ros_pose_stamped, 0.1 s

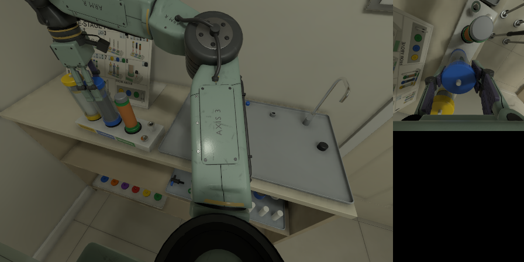R 548 446 1024, 0 0 -100, -92 -38 0, 55. Base. Head 18 49. Camera 230 24 1328, 62 20 -75, 31 -95 0
pose: {position: {x: 0.5480, y: 0.4463, z: 1.0240}, orientation: {x: -0.832, y: 0.555, z: -0.001, w: 0.001}}
gripper: {position: 0.0549}
base: {forward: 0.0000, left: 0.0000, turn_left: 0.000}
head: {pan: 0.313, tilt: 0.855}

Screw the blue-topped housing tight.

pose: {position: {x: 0.5479, y: 0.4463, z: 1.0240}, orientation: {x: -0.832, y: 0.555, z: -0.001, w: 0.001}}
gripper: {position: 0.0661}
base: {forward: -0.0001, left: -0.0001, turn_left: 0.000}
head: {pan: 0.312, tilt: 0.854}
